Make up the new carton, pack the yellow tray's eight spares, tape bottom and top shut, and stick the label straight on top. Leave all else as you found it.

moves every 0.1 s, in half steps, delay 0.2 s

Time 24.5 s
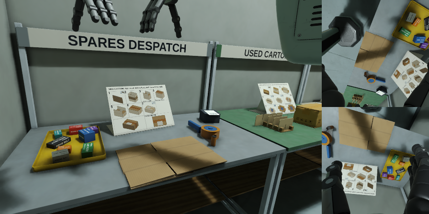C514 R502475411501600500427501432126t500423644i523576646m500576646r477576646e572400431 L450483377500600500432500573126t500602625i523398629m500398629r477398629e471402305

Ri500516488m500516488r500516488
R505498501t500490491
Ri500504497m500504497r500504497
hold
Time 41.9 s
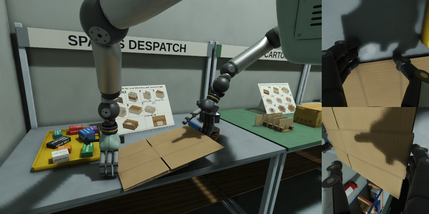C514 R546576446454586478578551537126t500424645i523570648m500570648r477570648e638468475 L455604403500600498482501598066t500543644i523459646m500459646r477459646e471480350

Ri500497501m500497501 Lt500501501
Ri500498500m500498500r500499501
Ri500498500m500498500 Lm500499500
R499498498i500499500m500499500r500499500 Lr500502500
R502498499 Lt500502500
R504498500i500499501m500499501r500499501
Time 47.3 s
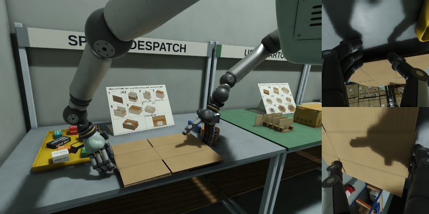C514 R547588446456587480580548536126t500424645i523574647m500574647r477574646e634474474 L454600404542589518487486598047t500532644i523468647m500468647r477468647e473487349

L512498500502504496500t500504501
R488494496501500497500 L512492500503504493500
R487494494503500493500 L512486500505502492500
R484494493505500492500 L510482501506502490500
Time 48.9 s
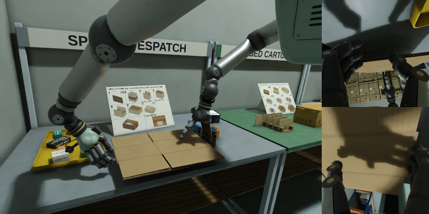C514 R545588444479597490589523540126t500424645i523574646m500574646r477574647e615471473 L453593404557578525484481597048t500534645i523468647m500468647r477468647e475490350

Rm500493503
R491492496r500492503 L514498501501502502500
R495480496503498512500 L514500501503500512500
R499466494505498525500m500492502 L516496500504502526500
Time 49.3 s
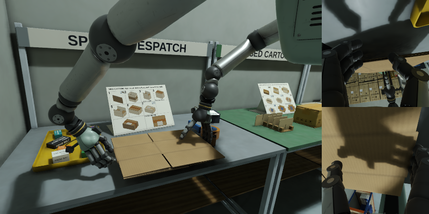C514 R545588444479597490589523540126t500424645i523574646m500574647r477574646e615471473 L453593404556579525484480597048t500534645i523468647m500468647r477468647e475489349

R502460492507498531500 L519490500503502533500
R504462491509498530500i500493502 L519488500503500536500t500503501
R504464491509498527500e549492501 L517492501505500536500
R502468492510498524500r500492503e543498498 L516496504506500534500
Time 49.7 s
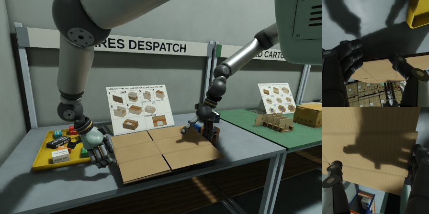C514 R546582444462593495583536543126t500424645i523574646m500574646r477574646e629470475 L454593403536589527487476596048t500534645i523468647m500468647r477468647e463480333

R498474492511498522500 L514500503507498528500
R498482492512498521500 L514502503510498524500
R498488489512496521500i500495503m500494503 L514504501512500521500
R500494488511496519500 L514506501514500515500
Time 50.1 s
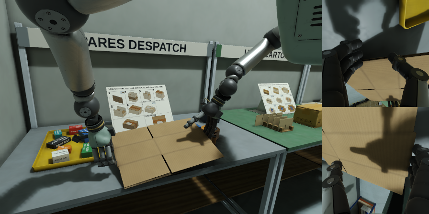C514 R547577443450587503577543548126t500424645i523573647m500573646r477574647e638470474 L454593403514594532491469595048t500534645i523468647m500468647r477468647e460479321

R500500488512498516500 L514510501514500512500
R497506490513498513500 L513514502513502511500
R496508493508498509500 L511512503510504506500
R494508494504500507500i500495501 L511510503507504503500
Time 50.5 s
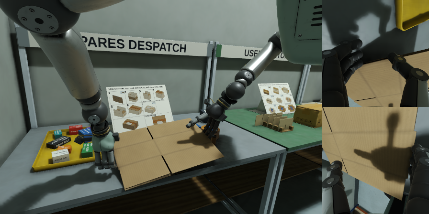C514 R548577441442581510572545553126t500424645i523574647m500574647r477574646e642474473 L454596403503591541493459591048t500534645i523468647m500468647r477468647e460481315

R492506495503500505500i500495501 L511508503
R495504496m500493502 L511506503
R495502496i500499500
Ri500504499
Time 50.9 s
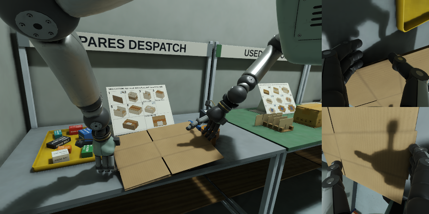C514 R548579441441580512572544554126t500424645i523569648m500574647r477575646e642476472 L454598403502590543494457590048t500534645i523468647m500468647r477468647e461483314

Ri500505498r500490504 L510498501
hold
Rm500494502
R501502497492500498500m500502499r500499500 L504494495492500498500t500501500
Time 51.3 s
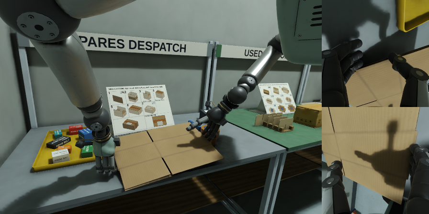C514 R547579441441580512571545554126t500424645i523573647m500570648r477571648e641476472 L455598404503590544494457590049t500535645i523468647m500468647r477468647e461483315

R504506495483500494500i500501500m500505499r500506498e508502498 L506490490482500497500t500498499
R506514494479500492500m500505498r500507497 L507492489477498497500
R511522491479498492500m500503499 L510498485476498498500
R509524488483498491500 L512502481478498502500t500499500
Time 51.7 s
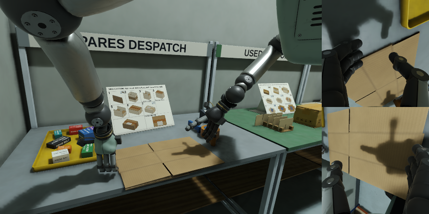C514 R548581440444583503573548549126t500424645i523574647m500572647r477572648e642477472 L456597402504594534493467594049t500535645i523468647m500468647r477468647e460481319

R507528484487500494500 L512506481481496504500
R507532484491500496500m500501500 L510514482485496506500
R508532486493500497500 L508516486487498510500
R507528491496500498500 L507516489489498509500
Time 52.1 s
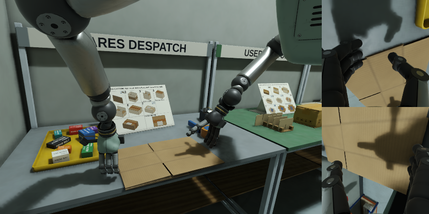C514 R549588437448585494575549544126t500424645i523574647m500574647r477574647e640479472 L458599398501598520491480598048t500534645i523468647m500468647r477468647e461481324

R508522498496500498500 L506514494491498508500
R509514504493500497500 L502512496489498504500
R512508509490500494500 L503508501488500500500
R514508512488500491500r500502500 L501504502486500497500
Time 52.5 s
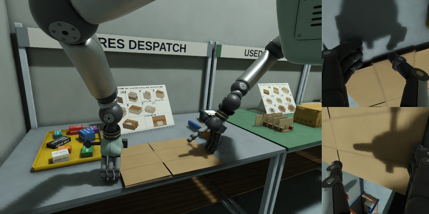C514 R551593436450586491576549542126t500424645i523574647m500574647r477572647e639481471 L459603396496599512491488599048t500534645i523468647m500468647r477468647e463482330

R514510512487500487500r500505499 L498504501484500493500
R508508509491500485500r500503499 L496504500485500495500
R507506508496500481500 L491502496489500497500
R504492502499500487500r500499500 L488494491
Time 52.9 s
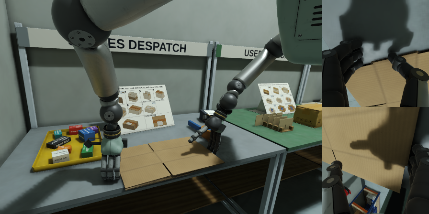C514 R553595439458589484581545538126t500424645i523574647m500574647r477575647e636479472 L459604397500600501491499600048t500534645i523468647m500468647r477468646e466483338

R502474499 L486484488
R497460495 L491456482500500500500
R493452492 L501430478
R494468494 L504444484
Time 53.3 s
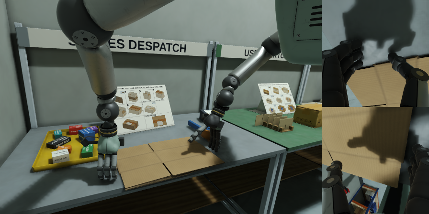C514 R554591440463591483583541538126t500424645i523574647m500574647r477574647e635476473 L456600394500600499491501600048t500534645i523468647m500468647r477468647e465480337

R498488497
hold
R500500500
L502498499
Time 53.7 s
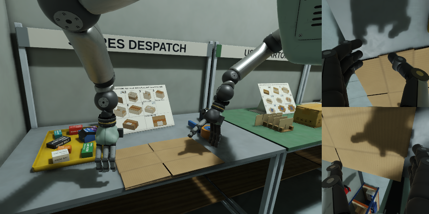C514 R553587439463591483583541538126t500424645i523574647m500574647r477574647e635474473 L456593393500600499491501600048t500534645i523468647m500468647r477468647e462476333

hold
hold
R502498496
L502498499
